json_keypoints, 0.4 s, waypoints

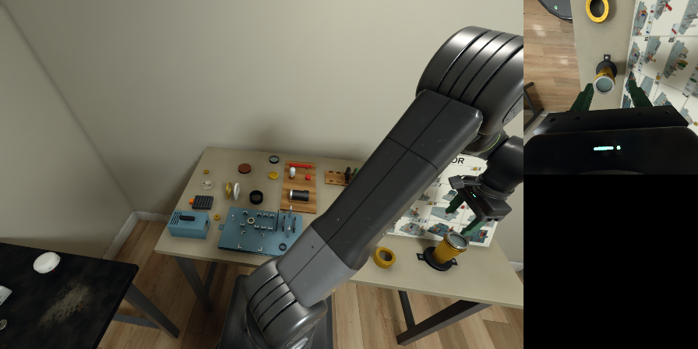R 377 -466 196, -1 0 -100, 99 16 -1, 64. Base. Camera -89 11 751, 70 12 -70, 17 -99 0
{"arm": {"points": [378.6, -466.1, 315.7, 335.7, -472.7, 196.2, 418.8, -459.2, 195.3]}, "base": [0.0, 0.0, 0.000]}

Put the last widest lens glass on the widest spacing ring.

{"arm": {"points": [442.7, -342.1, 346.7, 402.1, -355.7, 226.9, 481.6, -327.8, 226.5]}, "base": [0.1, -0.1, 0.000]}
